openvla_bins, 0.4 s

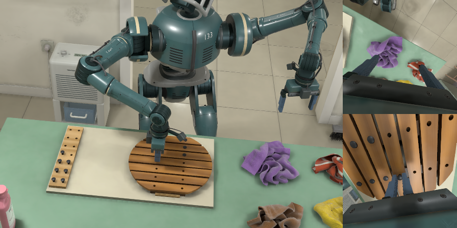R -51 160 1906, -6 75 66, -7 65 -75, 14. L 466 -25 1903, -6 75 66, 98 -7 18, 110. Base. Camera 2218, 6 -75 -66

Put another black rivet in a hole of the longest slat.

128 132 132 128 128 128 16 128 128 128 128 128 128 255 128 128 128
